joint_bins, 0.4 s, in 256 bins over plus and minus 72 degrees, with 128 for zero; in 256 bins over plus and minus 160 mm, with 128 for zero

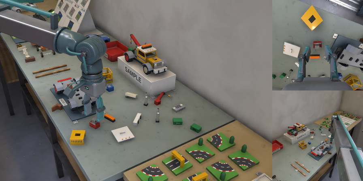R joints 50 82 219 212 -2 -83 105, 608 -681 53, -4 -2 -100, -42 91 0, 45. Torso joints 708. Base. Camera 386 -1425 620, 39 76 -53, 89 -45 1

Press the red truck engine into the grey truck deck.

128 128 128 128 129 128 128 120 128 128 128 128
